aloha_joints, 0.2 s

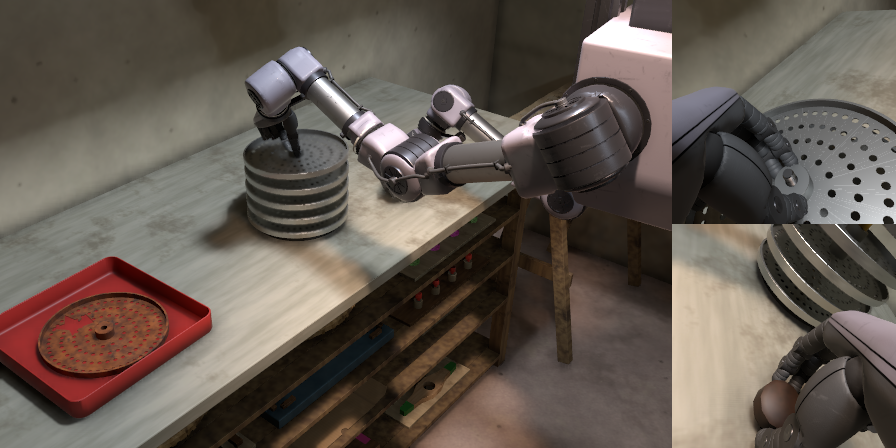R joints 18 1 101 28 -92 -41, 533 -194 28, 1 0 -100, 67 75 1, 40, tips 15 16 125, 23 71 126, 5 70 125, -11 40 66, -27 37 59. L joints 56 -16 57 19 -84 -16, 688 3 172, -15 -25 -96, -81 58 -2, 22, tips 14 -25 124, 22 -62 126, 5 -61 125, -12 -43 56, -28 -40 51. Torso joints 459. Base. Camera -219 1122 866, 50 -69 -52, -82 -58 -1
[0.976, -0.284, 1.001, 0.337, -1.461, -0.276, 0.23, 0.014, -0.025, 0.124, 0.022, -0.062, 0.126, 0.005, -0.061, 0.125, -0.012, -0.043, 0.056, -0.028, -0.040, 0.051, 0.315, 0.013, 1.764, 0.482, -1.603, -0.710, 0.42, 0.015, 0.016, 0.125, 0.023, 0.071, 0.126, 0.005, 0.070, 0.125, -0.011, 0.040, 0.066, -0.027, 0.037, 0.059, 0.459, 0.000, 0.000, 0.000]

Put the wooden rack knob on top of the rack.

[0.976, -0.284, 0.999, 0.337, -1.461, -0.277, 0.08, 0.018, -0.053, 0.115, 0.020, -0.043, 0.119, 0.005, -0.051, 0.119, -0.012, -0.043, 0.056, -0.027, -0.040, 0.051, 0.315, 0.014, 1.764, 0.482, -1.603, -0.710, 0.21, 0.017, 0.042, 0.119, 0.022, 0.060, 0.122, 0.005, 0.059, 0.121, -0.011, 0.040, 0.063, -0.027, 0.037, 0.057, 0.459, 0.000, 0.000, 0.000]
